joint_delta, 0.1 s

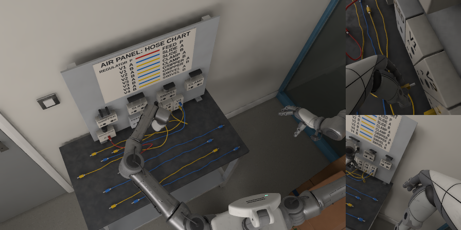R joints 63 96 -11 107 -71 81 -152, 455 -298 396, 16 24 -96, 94 27 23, 104, tips 9 -10 133, 25 112 135, 6 113 135, -11 113 131. L joints 91 60 -92 74 -84 70 -27, 750 260 60, 49 -47 -73, 25 -73 64, 0, tips 18 -41 123, 19 -63 123, 7 -48 68, -11 -46 60. Torso joints 528. Base. Camera -90 383 1598, 49 -11 -87, -17 -98 2

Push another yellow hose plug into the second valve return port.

Ri500500500m500500500r500500500 L500499500496501501497500t501492497i501506497m500500500r500500500
